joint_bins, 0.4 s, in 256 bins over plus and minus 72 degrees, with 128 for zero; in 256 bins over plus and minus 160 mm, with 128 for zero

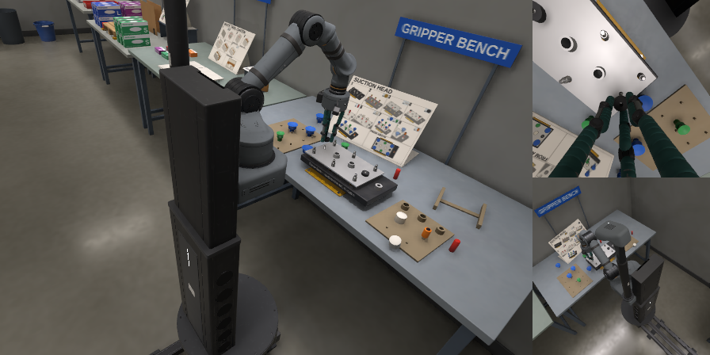R joints -64 70 41 92 -14 55 -109, 535 105 124, 0 1 -100, -100 3 0, 27. Torso joints 780. Base. Camera -408 -629 748, 53 61 -59, 79 -60 8

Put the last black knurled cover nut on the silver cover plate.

128 128 129 128 128 127 128 43 128 128 128 128
